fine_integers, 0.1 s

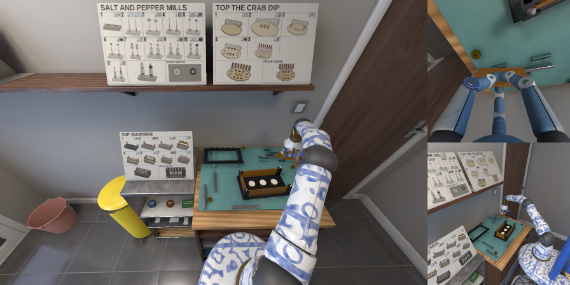R 645 -319 114, 16 -8 -98, 73 69 6, 0, tips 0 -5 146, 6 3 146, -9 7 146. Base. Camera 25 150 755, 76 -1 -65, -2 -100 0
64513,-31854,11434,11777,27183,-223,0,0,-547,14622,592,297,14566,-913,657,14598,0,0,0

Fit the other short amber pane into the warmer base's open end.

62400,-31022,12400,14136,26354,-185,1520,0,1218,13533,-1629,-926,12849,1358,-717,12963,9,0,0
